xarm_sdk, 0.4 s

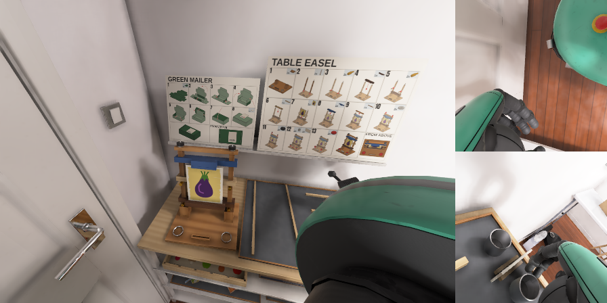R 124 -830 816, -1 0 -100, -40 -92 1, 48, tips 15 15 124, 24 78 125, 7 78 125, -10 40 66, -22 39 60. L 4 360 482, -68 16 -72, -73 -9 67, 25, tips 15 -27 124, 21 -67 126, 4 -66 125, -12 -68 122, -27 -70 109. Base. Head -36 31. Camera 83 -53 1450, 68 -50 -53, -59 -81 1
right.set_servo_cartesian([123.8, -829.7, 816.1, 179.6, 0.6, -23.6])
right.set_gripper_position(423)
right.move_thumb(15.3, 15.4, 123.9)
right.move_index(23.8, 78.1, 125.1)
right.move_middle(6.6, 78.3, 125.3)
right.move_ring(-10.0, 40.4, 66.0)
right.move_little(-21.6, 39.2, 59.8)
left.set_servo_cartesian([4.0, 360.0, 482.1, 136.8, 10.5, -92.5])
left.set_gripper_position(221)
left.move_thumb(15.2, -26.7, 124.3)
left.move_index(20.9, -66.8, 125.7)
left.move_middle(4.2, -66.5, 124.9)
left.move_ring(-12.4, -67.6, 121.7)
left.move_little(-27.4, -69.6, 109.0)
base.move(0.0, 0.0, 0.0)
head.move(-35.9, 31.0)

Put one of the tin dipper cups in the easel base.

right.set_servo_cartesian([123.8, -829.9, 816.3, 179.6, 0.5, -23.7])
right.set_gripper_position(327)
right.move_thumb(15.3, 20.4, 123.9)
right.move_index(23.8, 73.1, 125.1)
right.move_middle(6.6, 72.2, 125.4)
right.move_ring(-10.1, 40.5, 65.5)
right.move_little(-21.4, 39.2, 59.9)
left.set_servo_cartesian([4.0, 360.1, 482.2, 136.8, 10.5, -92.5])
left.set_gripper_position(223)
left.move_thumb(15.4, -26.4, 124.3)
left.move_index(20.9, -66.7, 124.9)
left.move_middle(4.1, -65.8, 124.9)
left.move_little(-27.3, -70.2, 109.2)
head.move(-35.8, 31.1)
